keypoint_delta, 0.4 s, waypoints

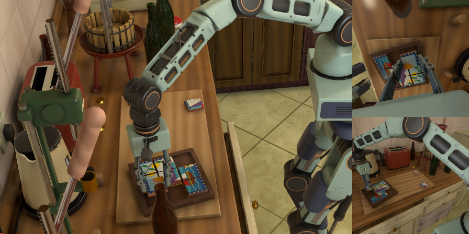R -128 1014 1013, 1 100 1, -96 1 -27, 51. Base. Camera 1100, -4 62 78, 100 7 0

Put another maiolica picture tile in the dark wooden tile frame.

R496511490491500496506499500 B500500500
